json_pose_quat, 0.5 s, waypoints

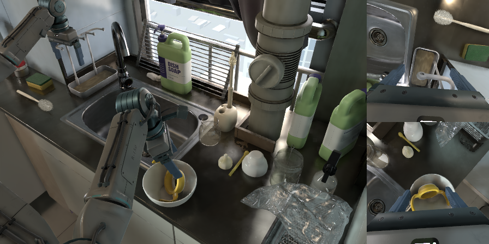R 454 -533 128, 20 -30 -93, -79 -61 3, 84. L 704 77 160, 0 0 -100, 0 100 0, 110. Camera -9 -841 744, 65 39 -66, 48 -88 -4
{"right": {"position": [0.454, -0.533, 0.128], "rotation": [0.094, 0.884, -0.429, 0.159], "gripper": 0.084}, "left": {"position": [0.704, 0.077, 0.160], "rotation": [0.001, 0.000, -1.000, -0.001], "gripper": 0.110}}

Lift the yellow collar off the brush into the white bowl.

{"right": {"position": [0.450, -0.528, 0.182], "rotation": [0.111, 0.878, -0.426, 0.188]}, "left": {"position": [0.704, 0.078, 0.160], "rotation": [0.001, 0.000, -1.000, 0.000]}}
